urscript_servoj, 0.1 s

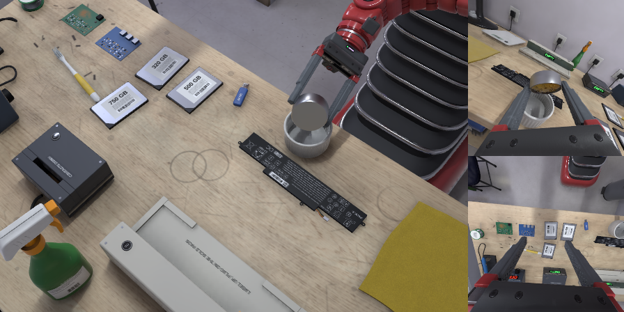R joints 77 34 -35 4 13 -37 -2, 609 -371 266, 0 0 -100, 0 100 0, 80. L joints -76 -5 29 25 -20 -30 -50, 607 5 92, 96 13 -24, 24 -83 51, 62. Torso joints 833. Camera 1087 307 862, -36 -38 -85, -66 75 -6
servoj([1.3391, 0.5983, -0.6144, 0.0718, 0.2248, -0.6417, -0.0375]) # right
rq_move(0) # right
servoj([-1.3191, -0.0788, 0.5029, 0.4343, -0.3487, -0.5213, -0.8728]) # left
rq_move(56) # left
set_torso([0.833])

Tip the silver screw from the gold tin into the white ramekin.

servoj([-1.4273, -0.0839, 0.5093, 0.4149, -0.3447, -0.5437, -0.9895]) # left
rq_move(108) # left
